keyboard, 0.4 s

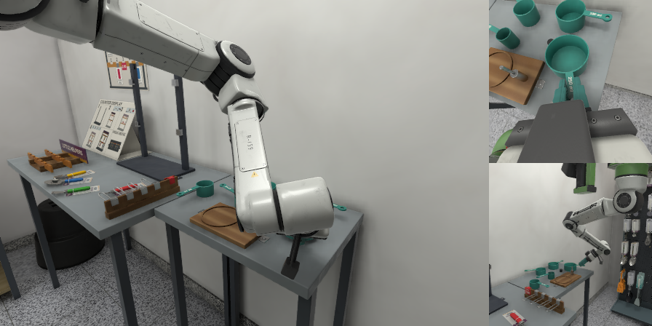R 122 330 506, 16 67 73, 98 0 -21, 15. Base. Camera 388, 0 32 95, 100 1 0

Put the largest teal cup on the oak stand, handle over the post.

> a29 r69 w21 q14 x15
